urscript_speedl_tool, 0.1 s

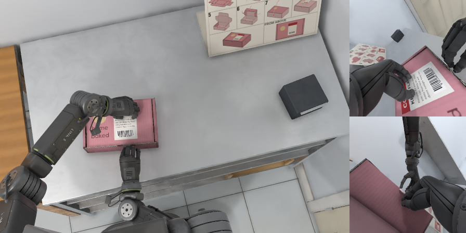R -159 1335 290, -6 61 79, -5 -79 61, 0, tips 12 33 105, 18 40 105, 3 41 105, -10 42 102, -23 44 92. L -158 1311 397, 2 100 2, -97 2 -22, 25, tips 9 -22 104, 18 -59 105, 4 -59 105, -11 -59 102, -23 -61 92. Base. Camera 1402, 0 96 29, 100 0 0

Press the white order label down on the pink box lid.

speedl(in_tool([0.000, 0.000, 0.000, 0.00, 0.00, 0.00]), a=5) # right
rq_move(255) # right
set_thumb([0.000, 0.000, 0.000]) # right
set_index([0.000, 0.000, 0.000]) # right
set_middle([0.000, 0.000, 0.000]) # right
set_ring([0.000, 0.000, 0.000]) # right
set_little([0.000, 0.000, 0.000]) # right
speedl(in_tool([0.082, 0.015, 0.002, 0.00, 0.00, 0.00]), a=5) # left
rq_move(166) # left
set_thumb([0.000, 0.000, 0.000]) # left
set_index([0.000, 0.000, 0.000]) # left
set_middle([0.000, 0.000, 0.000]) # left
set_ring([0.000, 0.000, 0.000]) # left
set_little([0.000, 0.000, 0.000]) # left
set_base([0.000, 0.000, 0.00])
